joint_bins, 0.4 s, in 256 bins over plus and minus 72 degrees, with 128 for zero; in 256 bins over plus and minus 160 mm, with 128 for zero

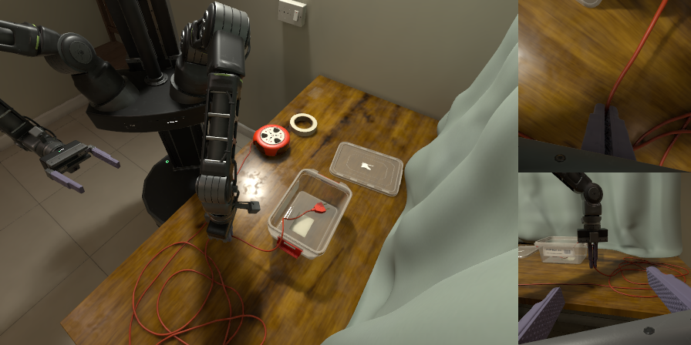R joints 28 33 -15 141 87 75 -19, 410 -127 158, 57 81 -12, 81 -54 23, 110. L joints 6 50 3 81 -29 51 84, 595 219 39, 0 0 -100, 93 -36 0, 4. Torso joints 537. Camera 895 267 742, -59 9 -80, 15 99 0

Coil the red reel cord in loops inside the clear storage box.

128 128 128 128 128 128 128 255 126 118 127 134 130 128 133 0 128
